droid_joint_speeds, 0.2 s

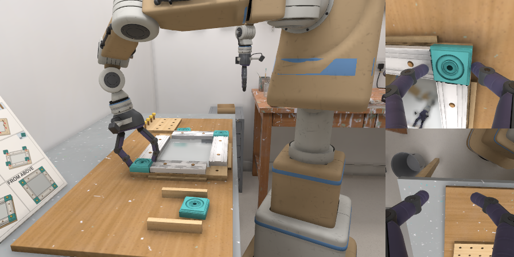R joints 118 50 -121 114 -74 12 37, 356 -348 171, 0 0 -100, -40 92 0, 57, tips 0 -37 146, 0 37 147. L joints 91 28 -119 66 -71 25 -29, 407 304 56, -24 -10 -96, 89 38 -26, 58, tips 0 37 146, 0 -37 146. Torso joints 531. Base. Camera -98 830 374, 51 -81 -30, -85 -52 -3

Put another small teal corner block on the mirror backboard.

[0.00, 0.00, 0.00, 0.00, 0.00, 0.00, 0.00, 0.55, 0.000, 0.000, 0.000, 0.000, 0.000, 0.000, 0.02, -0.05, -0.04, -0.12, -0.02, 0.07, -0.07, 0.54, 0.000, 0.000, 0.000, 0.000, 0.000, 0.000, 0.000, 0.000, 0.000, 0.00]
